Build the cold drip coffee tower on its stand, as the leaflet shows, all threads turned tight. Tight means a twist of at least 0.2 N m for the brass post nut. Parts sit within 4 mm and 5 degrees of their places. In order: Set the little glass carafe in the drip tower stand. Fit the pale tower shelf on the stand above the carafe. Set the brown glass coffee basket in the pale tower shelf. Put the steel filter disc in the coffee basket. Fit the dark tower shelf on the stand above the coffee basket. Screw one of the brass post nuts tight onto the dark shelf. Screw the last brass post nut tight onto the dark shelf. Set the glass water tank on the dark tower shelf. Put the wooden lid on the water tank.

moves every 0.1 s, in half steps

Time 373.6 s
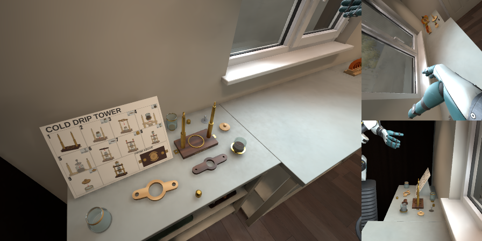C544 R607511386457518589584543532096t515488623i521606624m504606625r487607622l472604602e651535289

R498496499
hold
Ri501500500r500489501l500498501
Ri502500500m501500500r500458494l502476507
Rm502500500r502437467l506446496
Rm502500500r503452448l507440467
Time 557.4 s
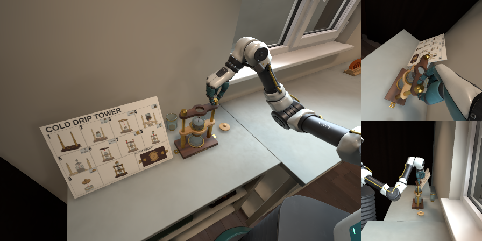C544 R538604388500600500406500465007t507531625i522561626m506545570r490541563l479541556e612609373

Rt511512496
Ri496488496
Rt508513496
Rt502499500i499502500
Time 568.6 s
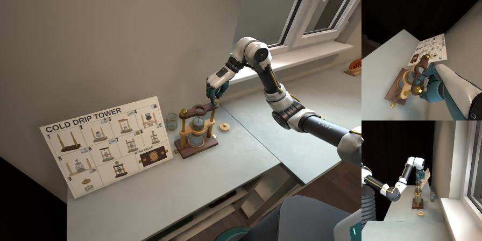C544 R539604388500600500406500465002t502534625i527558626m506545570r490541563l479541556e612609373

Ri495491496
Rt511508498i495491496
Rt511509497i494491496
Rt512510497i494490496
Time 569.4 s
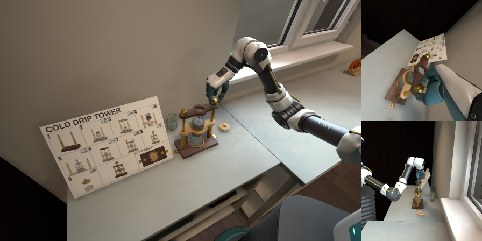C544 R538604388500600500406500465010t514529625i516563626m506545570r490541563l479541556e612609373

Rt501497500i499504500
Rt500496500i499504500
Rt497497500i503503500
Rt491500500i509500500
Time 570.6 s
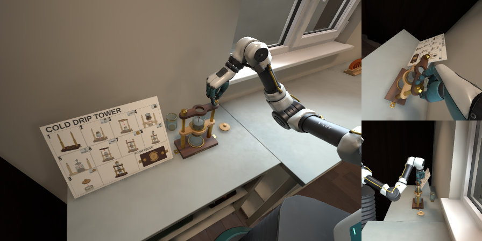C544 R539604388500600500406500465002t502535624i528558626m506545570r490541563l479541556e612609373

Rt511507498i494492496
Rt512508498i494491496
Rt512509497i494491496
Rt512511497i494490496
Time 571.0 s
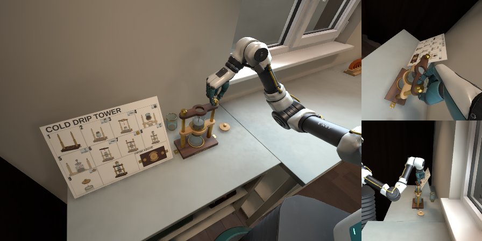C544 R538604388500600500407500465007t507531624i523561626m506545570r490541563l479541556e612609373

Ri495489496
Rt510513496i497488496
hold
Rt502498499i498502499
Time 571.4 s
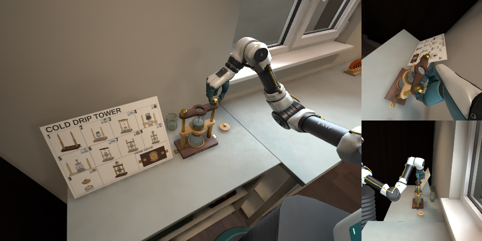C544 R538604388500600500406500465010t514529625i517563626m506545570r490541563l479541556e612609373

Rt500495500i499505500
Rt498496500i501504500
Rt493499500i506501500
Rt488503500i511497500
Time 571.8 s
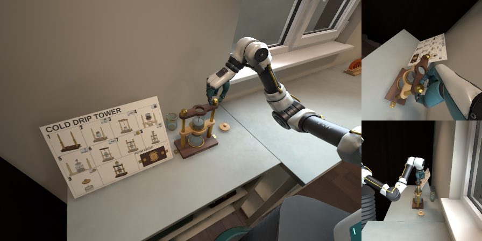C544 R539604388500600500406500465016t512525624i518567626m506545570r490541563l479541556e612609373

Rt487507500i513494500
Rt491508500i509493500
Rt499509500i501492499
Rt507511499i495489497
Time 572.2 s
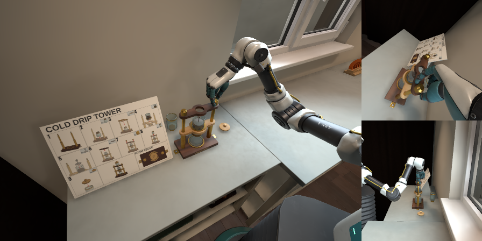C544 R539604388500600500406500465004t500533625i530559625m506545570r490541563l479541556e612609373

Rt510512498i493488496
Rt511507499i495491497
Ri495491497
Rt511507499i495491497
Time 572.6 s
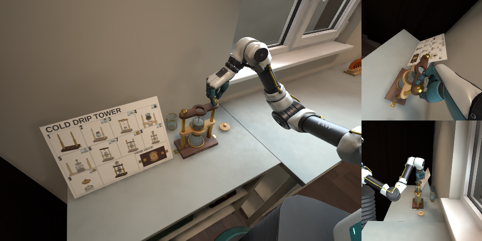C544 R539604388500600500406500465002t503535624i528558625m506545570r490541563l479541556e612609373

Rt511508498i494491496
Rt512509497i494491496
Rt512510497i494490496
Rt512511496i495489496
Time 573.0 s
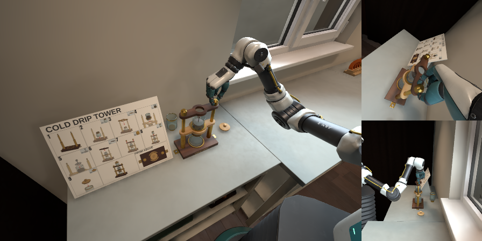C544 R538604388500600500407500465008t507531625i522562626m506545570r490541563l479541556e612609373

Rt511512496i496488496
Ri498488496
Rt503499500i497501500
Rt501496500i499504500
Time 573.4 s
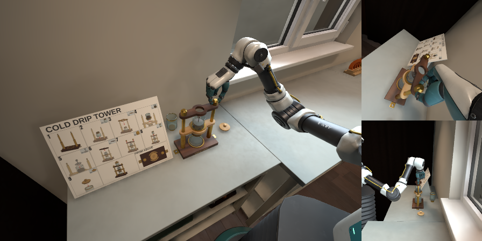C544 R538605388500600500406500465010t514529624i516563626m506545570r490541563l479541556e613609373

Ri500504500
Rt496498500i504502500
Rt490501500i510499500
Rt486505500i513495500
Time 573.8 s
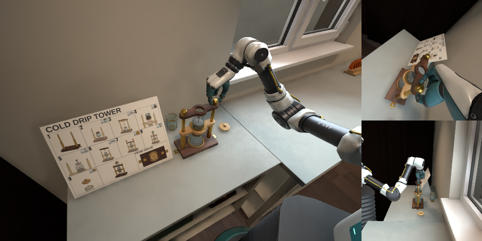C544 R539604388500600500406500465016t510525625i520567626m506545570r490541563l479541556e612609373

Rt488507500i511494500
Rt496508499i504493499
Rt504511499i497490498
Rt510512499i494487497
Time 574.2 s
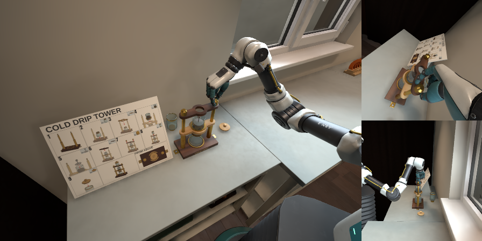C544 R539604388500600500406500465004t500533624i530559625m506545570r490541563l479541556e612609373

Rt511508499i494490497
Ri495491497
Rt511507499i495491497
Rt511508498i495491496
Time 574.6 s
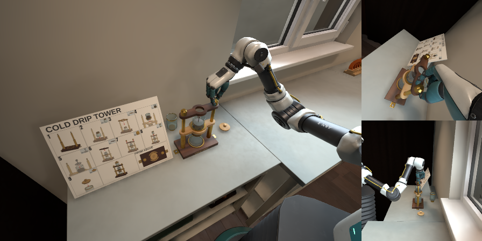C544 R538604388500600500406500465003t503534624i527558626m506545570r490541563l479541556e612609373

Rt512509498i494491496
Rt512510497i493491495
Rt512511497i494490496
Rt511512496i495489496
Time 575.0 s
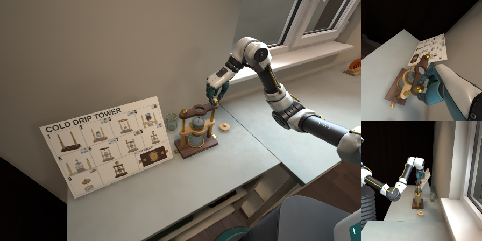C544 R538604388500600500407500465008t508530625i521562626m506545570r490541563l479541556e612609373

Rt510513496
Rt504500500i497500500
R501496496t502497500i499503500
Rt501496500i500504500
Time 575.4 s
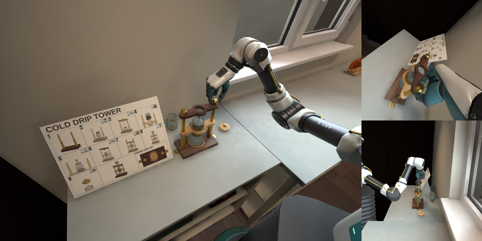C544 R538604388500600500406500465012t514528625i515565626m506545570r490541563l479541556e612609373

Rt498497499i502503499
Rt492500500i507500500
Rt487504500i512497500
Rt487507500i513493500
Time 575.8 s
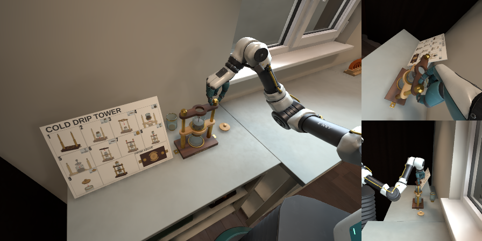C544 R538604388500600500406500465015t509526625i521567626m506545570r490541563l479541556e612610373

Rt493508499i508493499
Rt501509499i500491498
Rt508511499i494489497
Rt510512499i493488497
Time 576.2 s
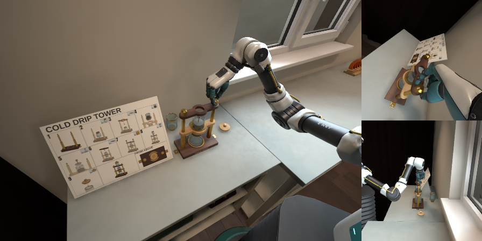C544 R538604388500600500406500465001t501535624i529557625m506545570r490541563l479541556e612610373

Rt511507500i495491498
Rt511507499i495492497
Rt511507498i494492496
Rt511508498
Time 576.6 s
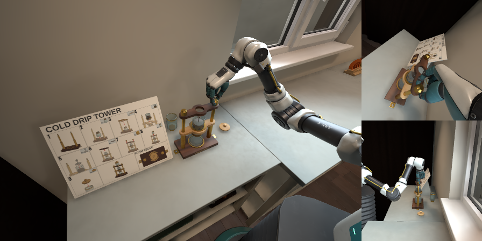C544 R538604388500600500406500465004t504533625i526559626m506545570r490541563l479541556e612610373

Rt511510497i494491496
Rt512511497i495490496
Rt512512496i495490496
Ri496489496
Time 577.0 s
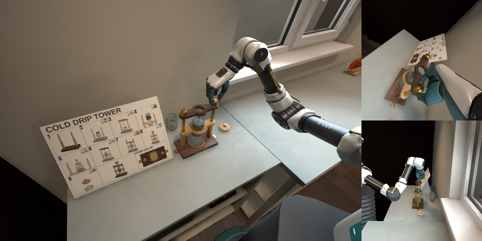C544 R538604388500600500406500465009t510529625i519563626m506545570r490541563l479541556e612610373

Rt509514496
Rt503499500i498502500
Rt501496500i500505500
Rt500496500i501504500
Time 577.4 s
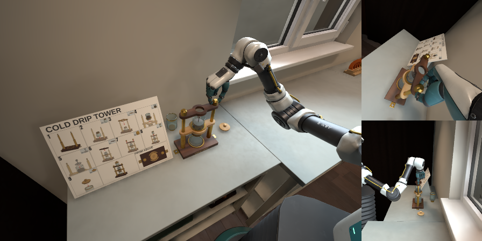C544 R538604388500600500406500465013t514527625i515566625m507545570r490541563l479541556e612610373

Rt495498500i505502500
Rt489502500i510498500
Rt486506500i513494500
Rt490508500i510493500
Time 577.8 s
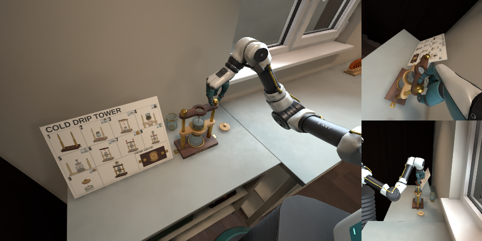C544 R538604388500600500406500465013t504527625i526565626m506545570r490541563l479541556e612610373

Rt498509499i503492499
Rt506511499i497490498
Rt510512498i494488496
Rt511507499i494491497
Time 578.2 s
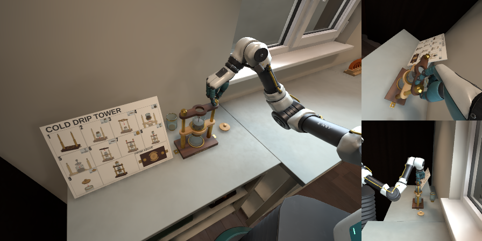C544 R538604388500600500406500465001t502535624i529557625m506545570r490541563l479541556e612610373

hold
Rt511507499
Rt511508498i495491496
Rt512509497i494491496
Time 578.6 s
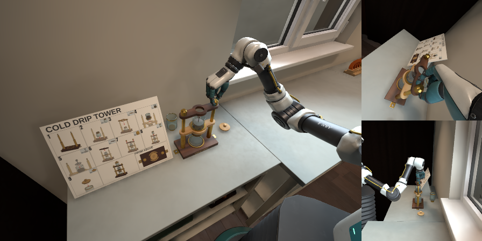C544 R538605388500600500406500465004t504533624i526559625m506545570r490541563l479541556e612610373

Rt512510497i493491496
Rt512511496i494490496
Rt511512496i495489496
R501496498t510513496
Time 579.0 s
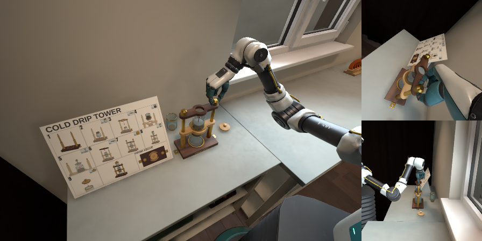C544 R538605388500600500407500464010t511529624i517562625m506545570r490541563l479541556e612610373

Rt505500500i498501500
Rt503497500i499504500
Rt502496500i500505500
Rt497498500i503503500
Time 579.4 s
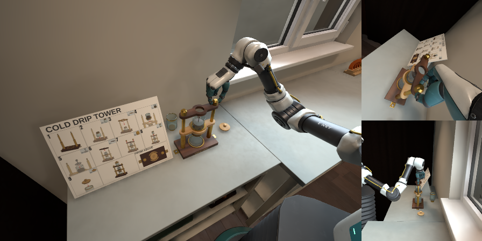C544 R539605388500600500406500465015t515526624i515566625m507545570r490541563l479541556e612610373

Rt491500500i509500500
Rt487505500i513496500
Rt487507500i512493500
Rt494508500i505493500
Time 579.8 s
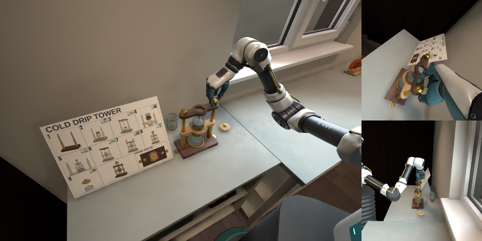C544 R538605388500600500406500465010t501529625i529563626m506545570r490541563l479541556e612610373

Rt503510499i498491498
Rt509512499i494488497
Rt510511498i494488496
Rt511507499i495491497
Ri495492497
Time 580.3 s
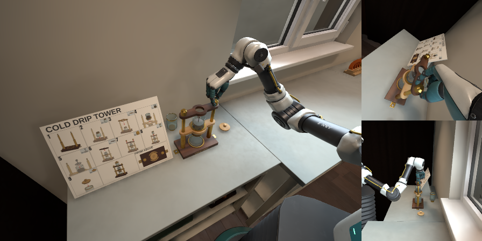C544 R538605388500600500406500465001t502535624i528558625m506545570r490541563l479541556e612610373

Rt512507499i494492497
Rt512508498i493491496
Rt513508498
Rt514509497i495490496
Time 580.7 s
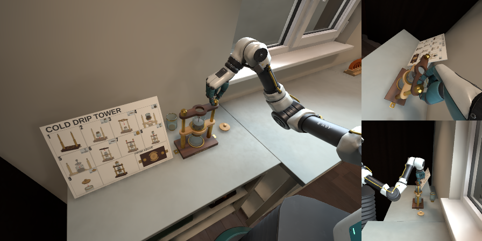C544 R538605388500600500407500464005t504533624i522561626m506545570r490541563l479541556e612610373

Rt514510497i495490496
Rt514511497i496489496
hold
Rt509507498i500492497
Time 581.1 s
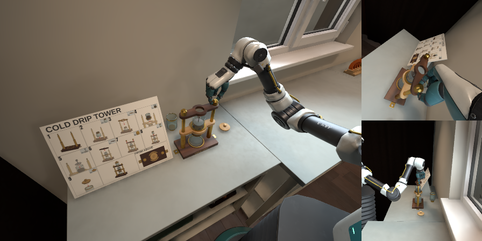C544 R538605388500600500407500464008t508531624i516563626m506545570r490541563l479541556e612610373

Rt507498500i500501499
Rt506494501i499505500
hold
Rt502497500
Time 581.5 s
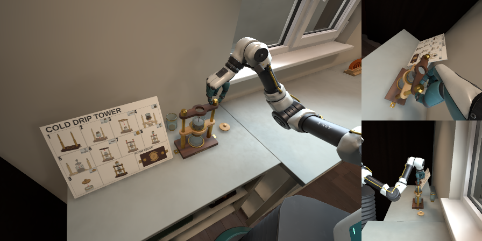C544 R539605388500600500406500465014t514526624i515566625m507545570r490541563l479541556e612610373

hold
Ri500501500
Ri500501500
Rm500500502r500499501l500499501
Rr500500502l500500502
Rm500500502r500500502l500500502
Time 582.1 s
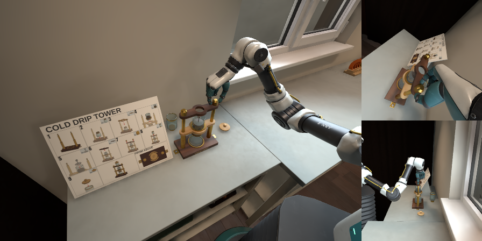C544 R538605388500600500406500465017t515525624i515568625m507545571r490541563l479540557e612610373

R501490498m500500502r500500502l500500501
R501476498l500499501
R501466496r500499501
R501466496m500499501
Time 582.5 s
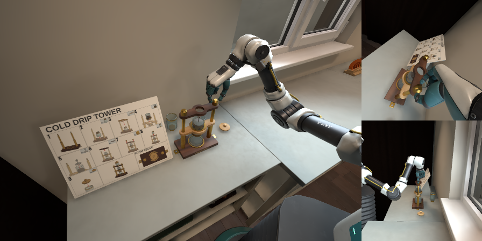C544 R539602388500600500406500465017t515525624i515569625m507544573r490541565l478540559e610608373

R501474496l500499501
Rm500499501
hold
R501496498
hold
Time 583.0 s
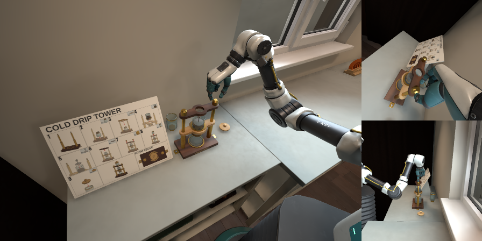C544 R539599388500600500406500465016t515525624i515569625m507543574r490540566l478539560e609607373

hold
Rt500496501i500506501
Rt499486502i499518502
Rt500474501i500525501
Rt500471499i500528497
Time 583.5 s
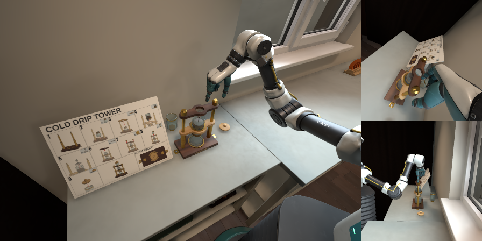C544 R539599388500600500406500465048t515504626i515592627m507543574r490540566l478539560e609607373

Rt501479497i501519496
Rt500488497
hold
hold
Rt500510501i500495501
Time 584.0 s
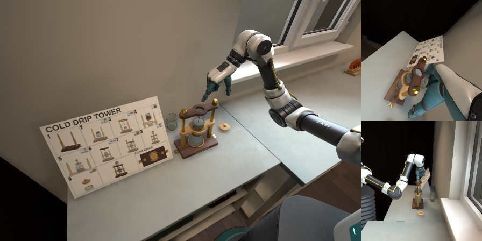C544 R539599388500600500406500465072t515488623i515606624m507543574r490540566l478539560e609607373

Rt500516501i499488502
Rt500515498i500487501
Rt500511492i500487494
Rt501512485i500489489
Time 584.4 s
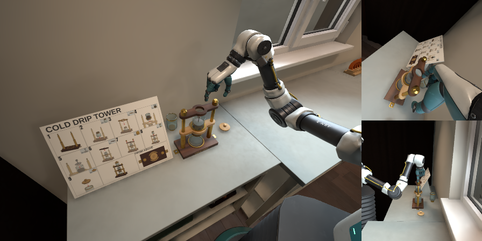C544 R539599388500600500406500465045t515506621i515589624m507543574r490540566l478539560e609607373

Rt501509486i501488484
Rt501510490i501490488
Rt500506496i500498497
Rt500507498i499502503m500500499r500500499l501500499
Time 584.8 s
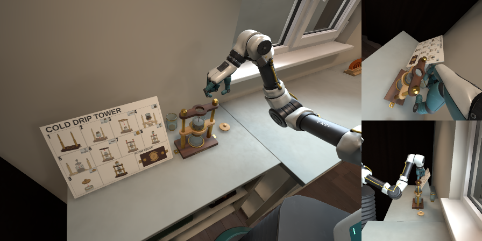C544 R539599388500600500406500465026t516519607i516576609m507543574r490540566l478539560e609607373

Rt500501500i500499499m499500500r499500500l501500500
Ri501494496r500501500
Rt500501499i501492495m500500497r500501498l500501498
Rt500499500i500499500m500500501r500500501l500501500
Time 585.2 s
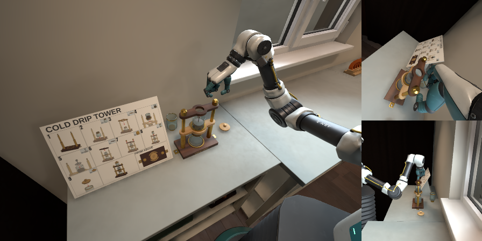C544 R539599388500600500406500465022t516521606i517572607m506543573r490541565l479539559e609607373

Rt500499500i500501501m500500501l500500501
Rr500500501
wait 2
R499510498t500502500i500498500
R498524499t500504499i500496499m500500498r500500498l500500498
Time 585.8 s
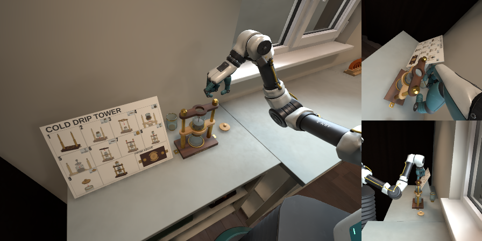C544 R538599388500600500406500465022t516521606i517573608m506543574r490540566l479539560e609607373

R498532501t500501500i500499500m500501500r500499500l500500499
R500532500i500501500m500500501r500500501l501500500
R499528498r500500501l500500501
R501524496l500500501
